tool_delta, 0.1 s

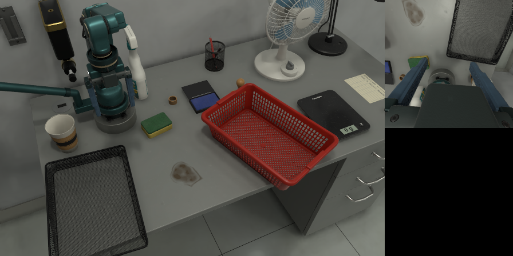R -206 637 654, 0 100 0, -92 0 -39, 80. Camera 913, 0 74 67, 100 1 0

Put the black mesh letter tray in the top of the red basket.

R500500500500500500494
